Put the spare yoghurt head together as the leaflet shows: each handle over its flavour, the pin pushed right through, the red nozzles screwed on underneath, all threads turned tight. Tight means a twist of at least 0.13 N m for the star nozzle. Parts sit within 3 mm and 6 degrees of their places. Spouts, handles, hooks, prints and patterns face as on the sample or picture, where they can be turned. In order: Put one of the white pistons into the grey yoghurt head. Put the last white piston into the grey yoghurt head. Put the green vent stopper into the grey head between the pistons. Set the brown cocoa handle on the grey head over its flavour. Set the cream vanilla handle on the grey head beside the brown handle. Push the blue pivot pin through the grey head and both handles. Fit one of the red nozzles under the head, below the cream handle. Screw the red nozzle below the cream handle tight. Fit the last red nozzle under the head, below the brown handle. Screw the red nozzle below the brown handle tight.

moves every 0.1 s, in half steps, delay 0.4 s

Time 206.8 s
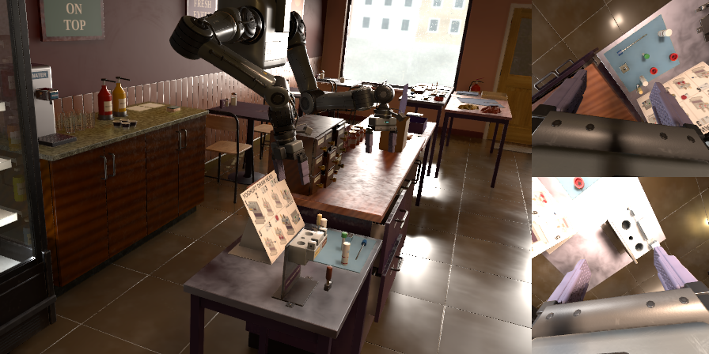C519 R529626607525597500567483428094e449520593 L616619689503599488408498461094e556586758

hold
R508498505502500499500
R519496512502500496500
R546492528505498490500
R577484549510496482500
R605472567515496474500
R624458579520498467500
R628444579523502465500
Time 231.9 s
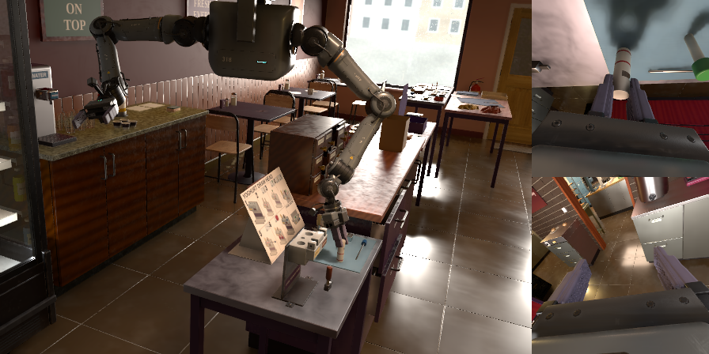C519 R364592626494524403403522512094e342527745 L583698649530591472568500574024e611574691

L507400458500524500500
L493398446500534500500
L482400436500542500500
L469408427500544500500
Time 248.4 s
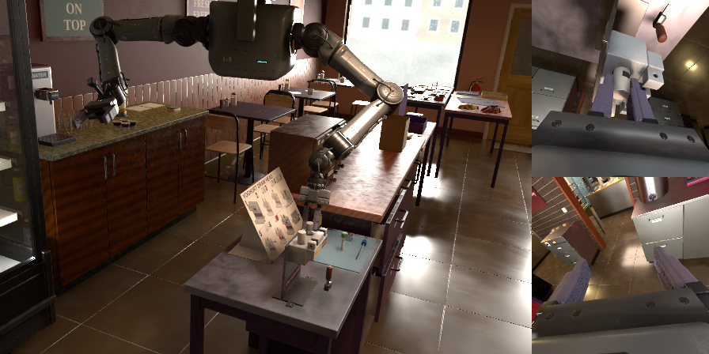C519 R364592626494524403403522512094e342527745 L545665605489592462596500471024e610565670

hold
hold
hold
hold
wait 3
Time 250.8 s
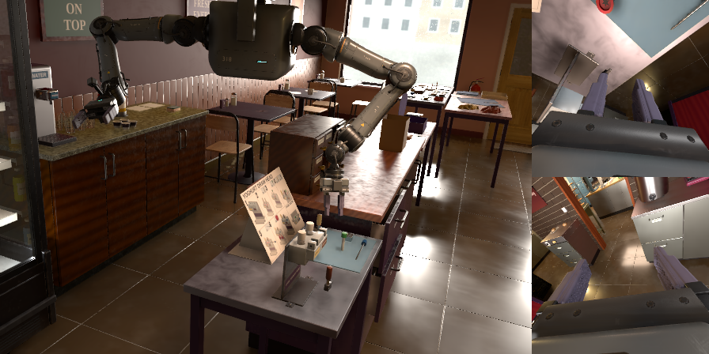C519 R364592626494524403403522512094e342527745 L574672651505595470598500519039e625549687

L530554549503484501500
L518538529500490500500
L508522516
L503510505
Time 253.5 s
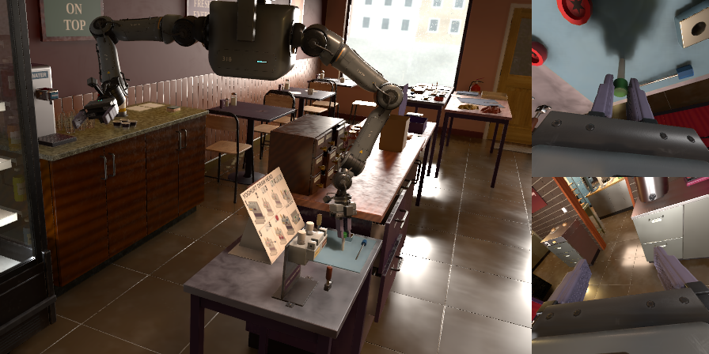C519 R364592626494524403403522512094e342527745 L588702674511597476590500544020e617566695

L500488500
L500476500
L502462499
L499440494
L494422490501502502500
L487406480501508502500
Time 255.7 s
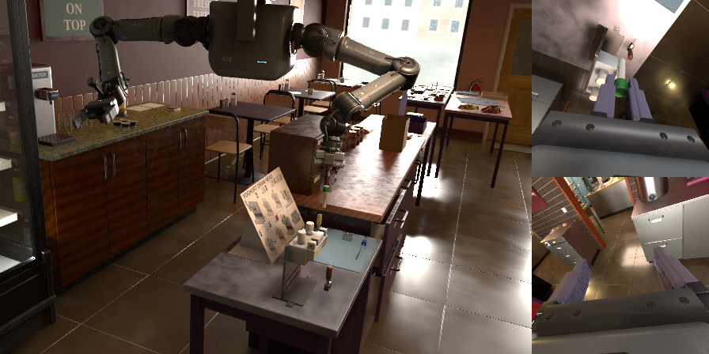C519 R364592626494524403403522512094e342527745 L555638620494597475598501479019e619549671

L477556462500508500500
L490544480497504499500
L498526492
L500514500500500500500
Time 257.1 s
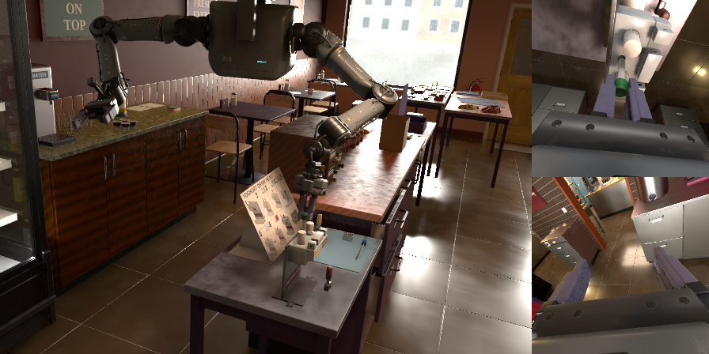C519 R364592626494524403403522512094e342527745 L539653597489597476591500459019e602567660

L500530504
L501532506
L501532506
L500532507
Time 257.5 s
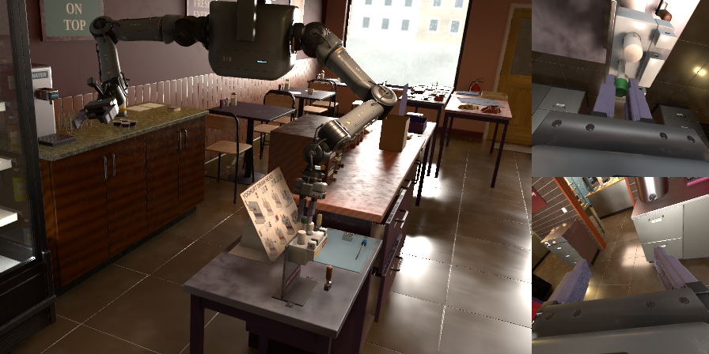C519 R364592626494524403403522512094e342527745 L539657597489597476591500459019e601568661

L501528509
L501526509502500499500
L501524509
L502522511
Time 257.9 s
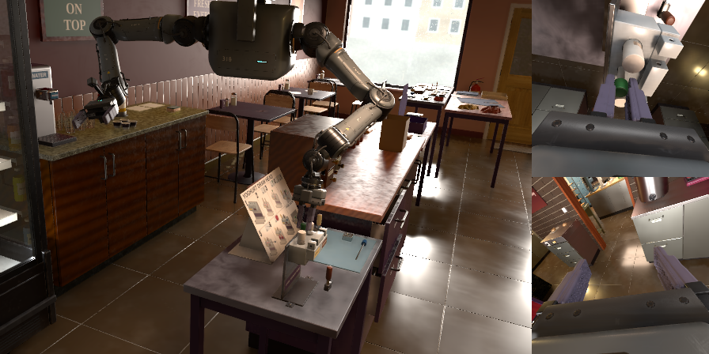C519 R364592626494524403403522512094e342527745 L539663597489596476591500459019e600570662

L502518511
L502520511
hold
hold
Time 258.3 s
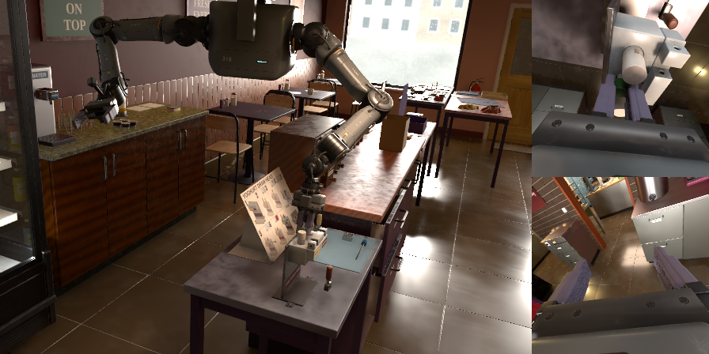C519 R364592625494524403403522512094e342527745 L539666597489596475592500460019e599572662

L501510506
L501502502502500499510e499494491
L500500500
hold
hold
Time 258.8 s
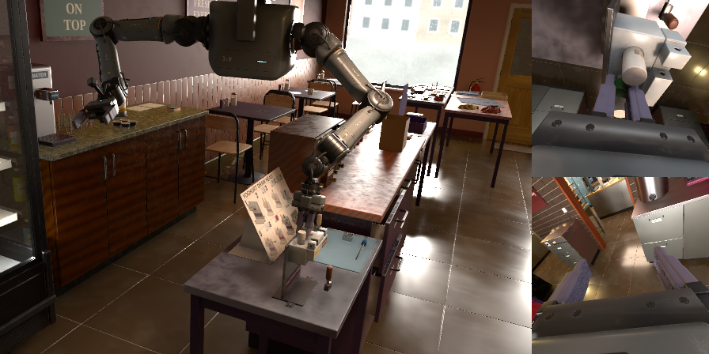C519 R364592626494524403403522512094e342527745 L539666597489596475592500460019e599572662

hold
hold
hold
hold
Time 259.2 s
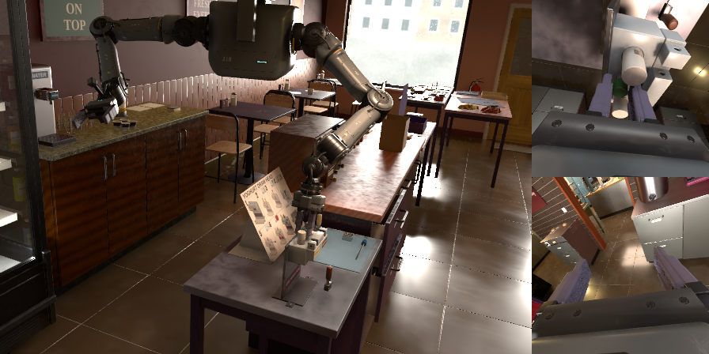C519 R364592626494524403403522512094e342527745 L539666597489596476592500460029e599571661

L502496499
L502490499
L504476500
L511464498500502500500
L529456494497508502500
L548454494495516503500
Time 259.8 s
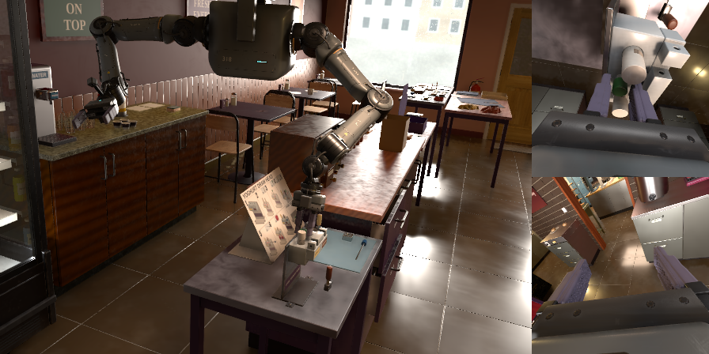C519 R364592626494524403403522512094e342527745 L540665597489596476592500460029e599570661

L571468497491526505500
L584488500487536510510
L588518509486542511500
L581544514484544512500
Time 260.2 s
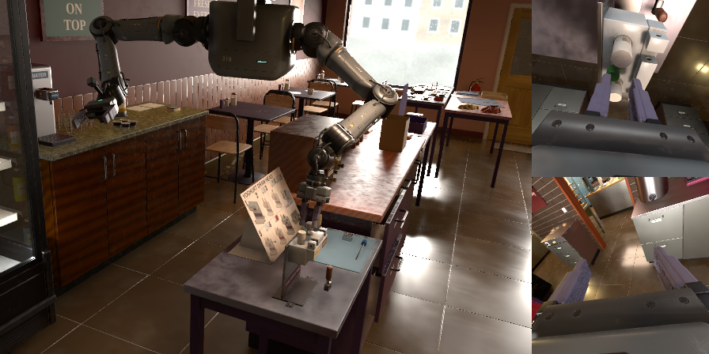C519 R364592626494524403403522512094e342527745 L546656596487596474589500454029e606564663

L560570517484546517500
L541586517486546516500
L512594516488542515500
L488596512491538515500
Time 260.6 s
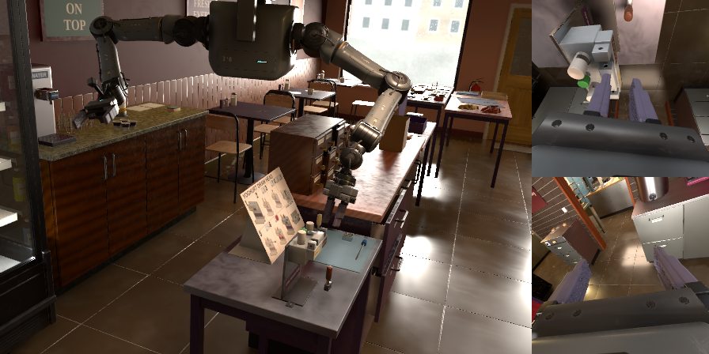C519 R364592626494524403403522512094e342527745 L564659598471591471571500429037e617555672

L474582507494530513500
L469562503495520508500
L478540499
L487522501500502500500
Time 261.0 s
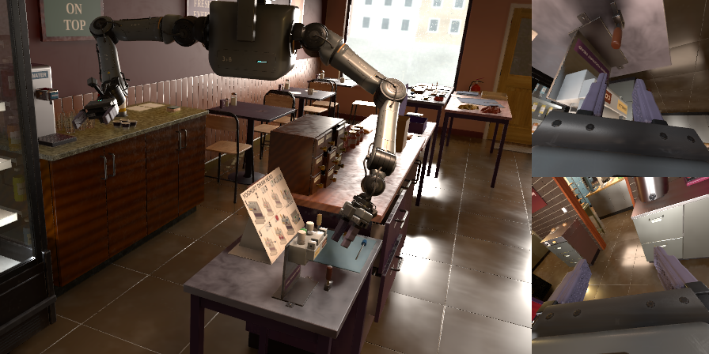C519 R364592626494524403403522512094e342527745 L568680601451584477544501410039e609566670

L496508500
L499502498
hold
hold
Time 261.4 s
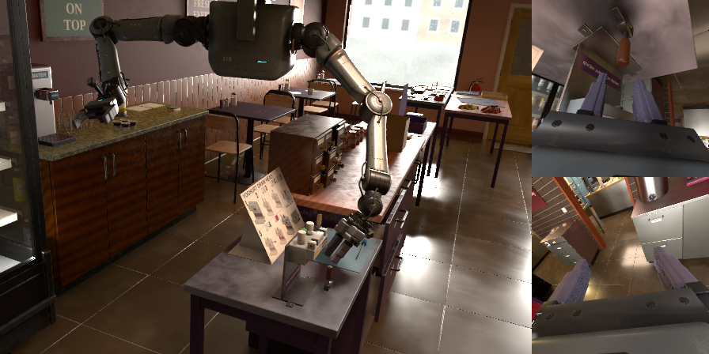C519 R364592626494524403403522512094e342527745 L563689601445581480535500406039e599574665

L501512502
L501528502
L498542501
L500548500
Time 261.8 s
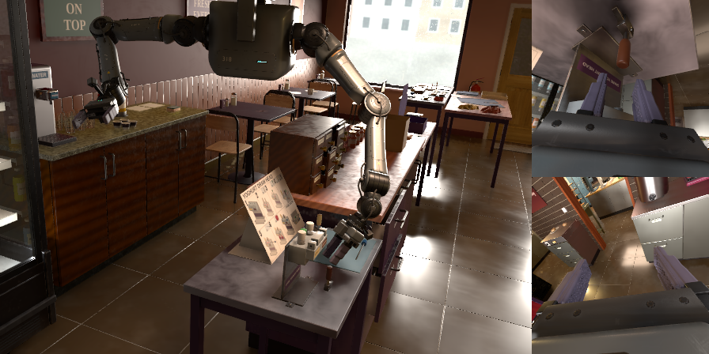C519 R364592626494524403403522512094e342527745 L563690601446581480535500406039e599574665

L499540498
L500526500
L500512500
hold
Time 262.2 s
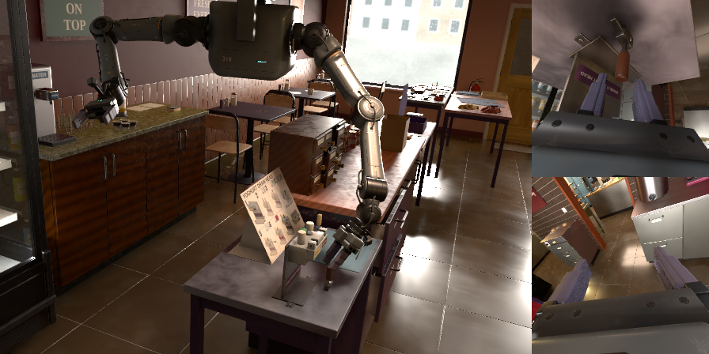C519 R364592626494524403403522512094e342527745 L563698601445581480535500406039e589580662

hold
L500500500500502500461
hold
L500500500500500500500
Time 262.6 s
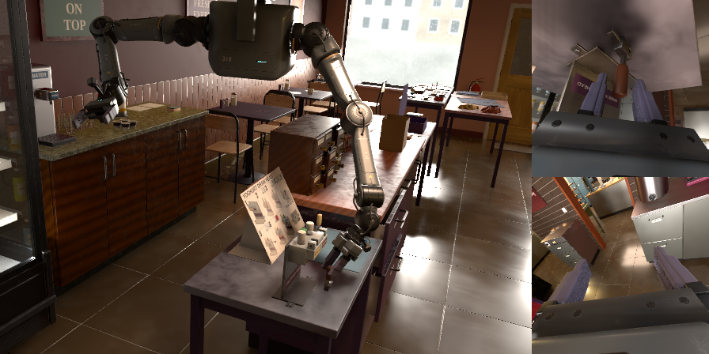C519 R364592626494524403403522512094e342527745 L563701601446581480535500406039e583582660

hold
hold
hold
hold
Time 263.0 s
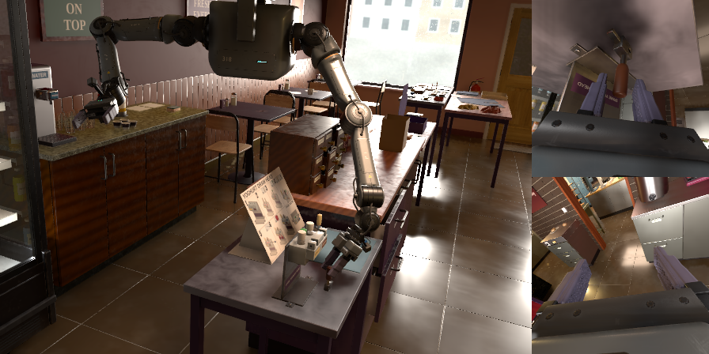C519 R364592626494524403403522512094e342527745 L563701601445581480535500406039e583582660

hold
hold
hold
L500496500
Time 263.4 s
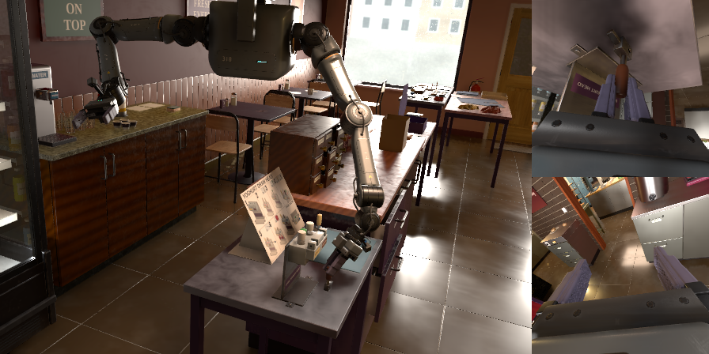C519 R364592626494524403403522512094e342527745 L563701601445581480535500406018e583582660

L500490500
L502480499
L503468498500498500500
L507454496500490500500
L513442494500482500500
L522434489500470500500e578456546
L527432486501458502500
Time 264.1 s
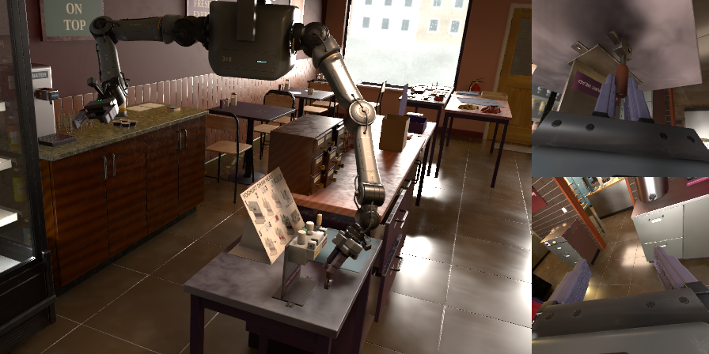C519 R364592626494524403403522512094e342527745 L563698601446582480535500406018e590579662

L526432484499448503500
L526432484498442501500
L525434483498440501500
L526434482498440501500
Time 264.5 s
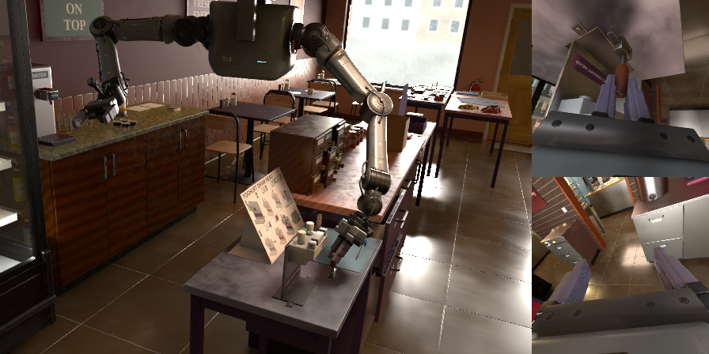C519 R364592626494524403403522512094e342527745 L568683599452582468556500417018e607570672

L524434485500440500500
L522434486500438500500
L519434486500438500500
L513436487500438500500e509480495
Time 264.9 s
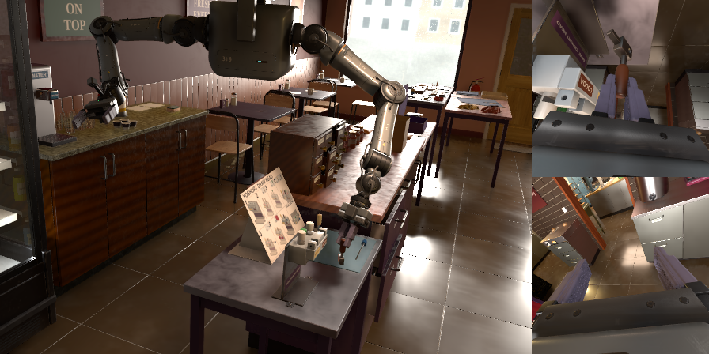C519 R364592626494524403403522512094e342527745 L573670596468582451584500445018e617561682

L501442490500438500500
L488452496500440500500
L469476507500448500500
L455498514500456500500
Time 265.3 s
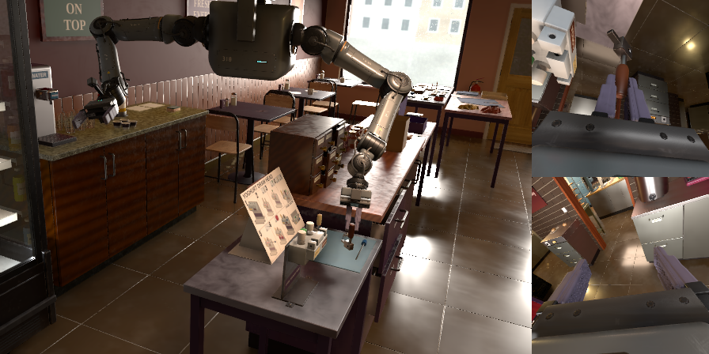C519 R364592626494524403403522512094e342527745 L578655593494582442599500490018e621555683

L449516517500468500500
L454526517500480500500
L468522513500490500500
L482514509
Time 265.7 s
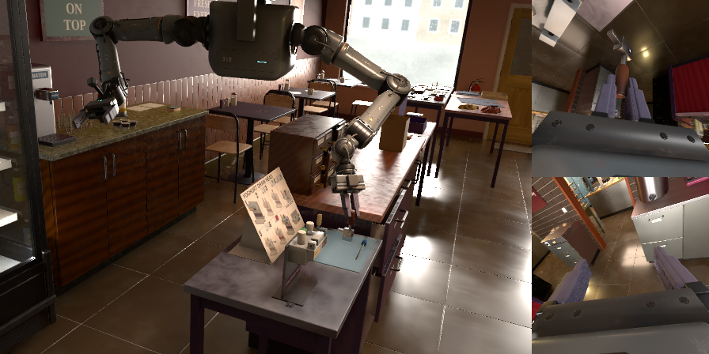C519 R364592626494524403403522512094e342527745 L573647593519581445595500532018e615565682

L493506504
hold
L500500500
hold
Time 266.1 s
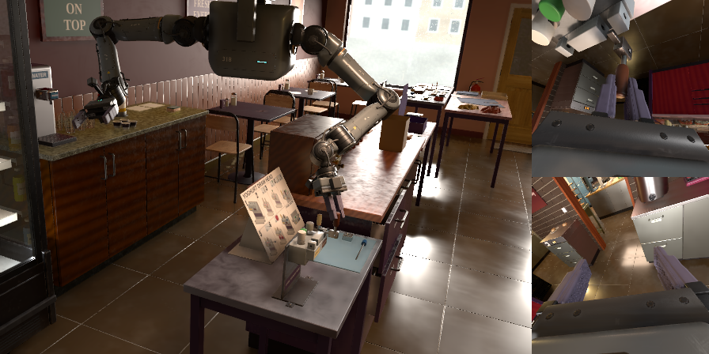C519 R364592626494524403403522512094e342527745 L564652596526581448589500545018e610572682

L500500500500498500500
L496500500500490500500
L492502502502484499500
L492502502502488499500
L495500503500492500500
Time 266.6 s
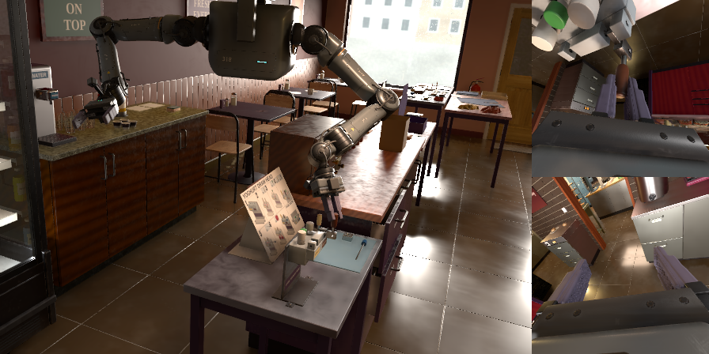C519 R364592626494524403403522512094e342527745 L564652596526581448589500545018e610573682

L499498503
L500500504
L500500504e507490496
L500500504e507490496
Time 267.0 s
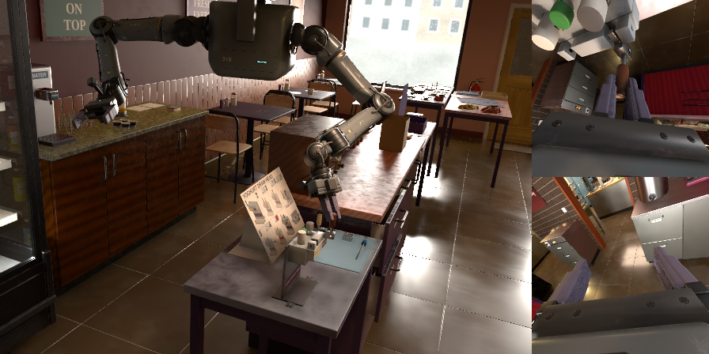C519 R364592626494524403403522512094e342527745 L563652597531582451585500553018e606577682

L499500503500506500500e506492499
L495502503500510500500e509492499
L492500502502514499500e507490496
L491500501503514501500e507490496
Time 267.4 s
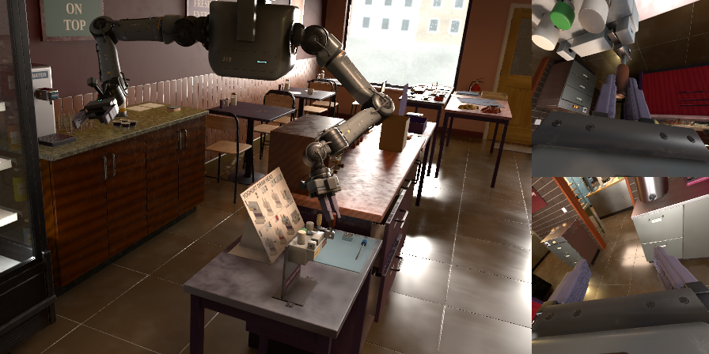C519 R364592626494524403403522512094e342527745 L563652598531581451585500553018e607576682

L494500501503510501500
hold
hold
hold
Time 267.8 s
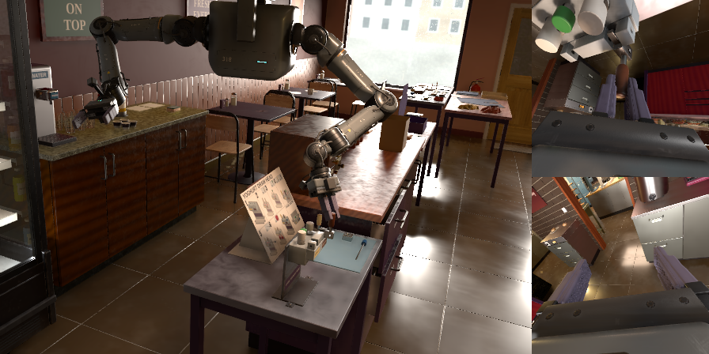C519 R364592626494524403403522512094e342527745 L561652598527581448588500547018e609573681

L498502501
L495502503
L491502505
L487502506
L484502508
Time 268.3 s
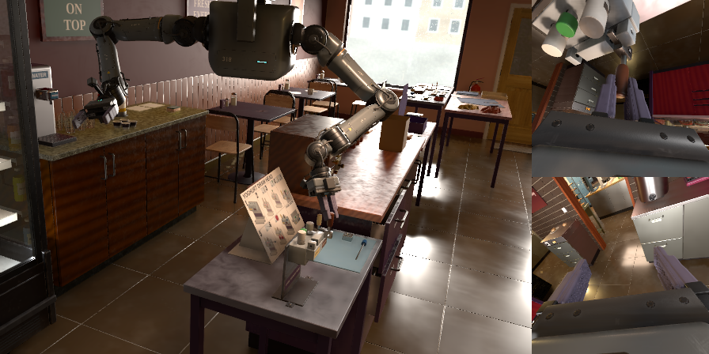C519 R364592626494524403403522512094e342527745 L561652598525582448590500544018e609573681

L482502509
L484502508
L485500507
L489500505
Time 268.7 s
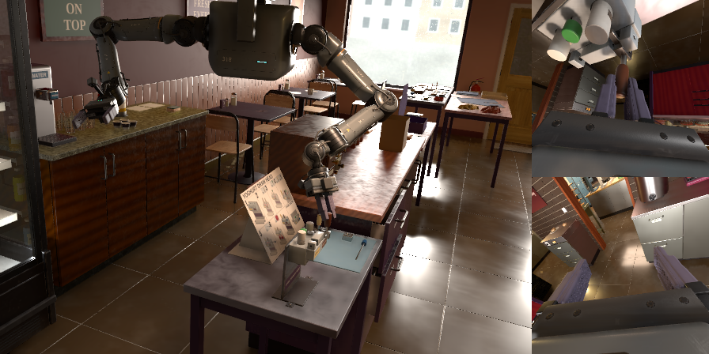C519 R364592626494524403403522512094e342527745 L558653599525582448590500544018e608574680

L495500503
L498500501
hold
hold
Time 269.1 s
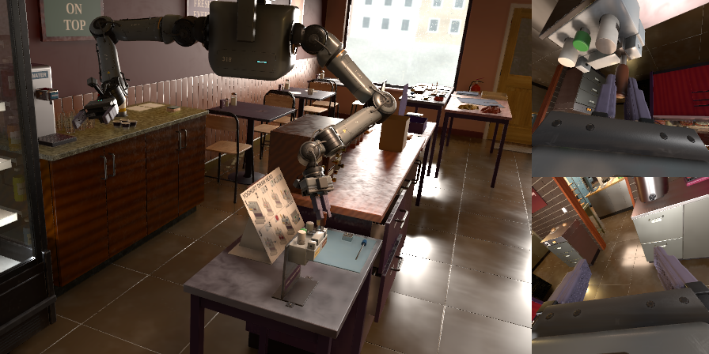C519 R364592626494524403403522512094e342527745 L555653600525582448590500544018e607575680

L500500500500500500511
hold
hold
hold
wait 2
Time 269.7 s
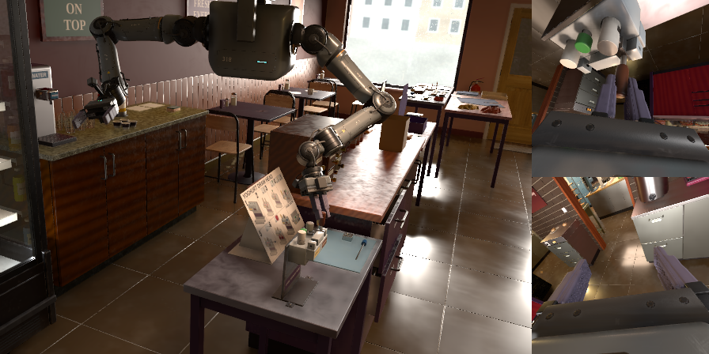C519 R364592626494524403403522512094e342527745 L555653600525582448590500544023e607575680

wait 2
L500496500
L499490503
L501480506
L502472515
L505470535500506500500
L507476557500512500500
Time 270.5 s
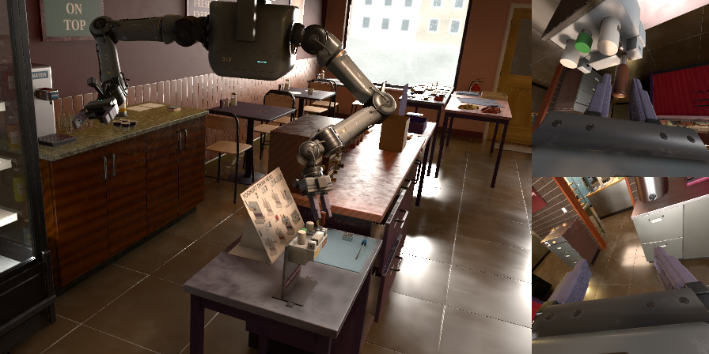C519 R364592626494524403403522512094e342527745 L555652600525582448590500544029e607575680

L509494579503524501500
L507512596506536501500
L512522608508544502500
L512528612508552502500
